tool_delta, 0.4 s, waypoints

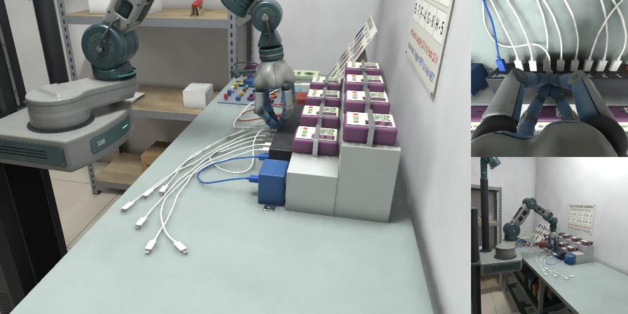R 108 379 1002, 13 99 -3, 85 -10 52, 9, tips 0 -18 156, 16 0 158, 0 10 157, -10 0 157. Base. Camera 1276, 0 44 90, 100 1 0

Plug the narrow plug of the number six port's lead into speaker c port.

R500500501500500500491t500492501i503500500m500492496r508500496
